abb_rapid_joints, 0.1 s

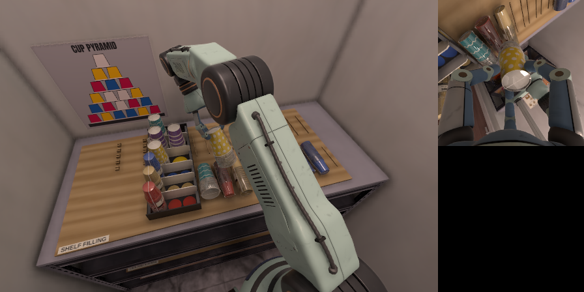R joints -4 46 59 -11 105 163, 498 -10 251, -56 -22 -80, -74 -29 60, 52, tips 0 -30 145, 32 15 146, -33 15 146. Torso joints 307. Base. Camera 40 177 737, 59 -28 -75, -43 -90 0
MoveAbsJ [-4.1,46.0,59.3,-11.2,104.5,163.2], vmax, fine, tool0;
g_MoveTo 51.9;
Set_thumb [0.0,-29.9,144.7];
Set_index [32.4,15.1,145.8];
Set_middle [-32.8,15.1,146.2];
Set_torso [307.2];
Set_base [0.0,0.0,0.0];

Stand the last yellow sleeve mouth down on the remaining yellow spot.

MoveAbsJ [-4.9,47.3,56.4,-10.9,105.4,163.3], vmax, fine, tool0;
g_MoveTo 37.0;
Set_index [24.2,13.8,144.1];
Set_middle [-24.8,14.6,143.9];
Set_base [0.0,0.2,0.0];
